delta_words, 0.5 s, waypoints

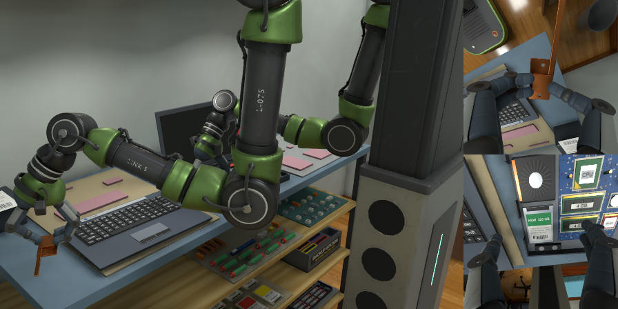R -58 540 1165, 0 100 -1, 73 1 69, 126, tips 0 -73 146, 12 71 147, -12 71 147. L -354 477 742, 0 100 0, -96 0 -29, 19, tips 0 18 129, 12 -17 131, -12 -17 131. Base. Camera 1441, 1 36 93, 100 -2 0

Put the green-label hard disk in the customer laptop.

R left 5 up 4 away 4 tipaway 4 ccw 4 tipleft 1 close 19t500511500i500491500m500490500 L right 0 close 15t500493497i500505497m500507496 B500500500
